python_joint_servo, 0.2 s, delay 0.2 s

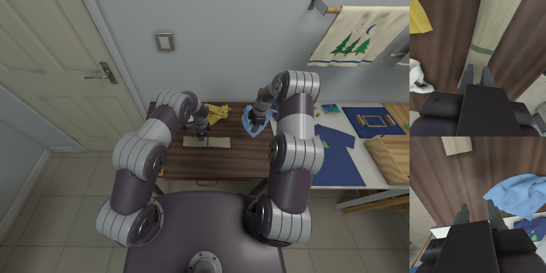R joints 9 49 9 84 0 37 -97, 524 -259 914, 0 0 -100, 100 -2 0, 42. L joints -21 50 30 65 -1 35 -61, 500 20 847, 1 1 -100, -99 -12 -1, 21. Torso joints 754. Base. Head 0 57. Camera 14 -1 1616, 54 0 -84, 0 -100 0
right.servo_j([0.150, 0.863, 0.161, 1.464, -0.002, 0.649, -1.701])
right.gripper.move(0.042)
left.servo_j([-0.370, 0.865, 0.531, 1.134, -0.015, 0.603, -1.065])
left.gripper.move(0.021)
torso.move(0.754)
base.move(0.000, 0.000, 0.000)
head.move(0.002, 1.001)

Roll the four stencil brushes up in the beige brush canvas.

left.servo_j([-0.405, 0.915, 0.510, 1.089, -0.005, 0.620, -1.134])
left.gripper.move(0.076)
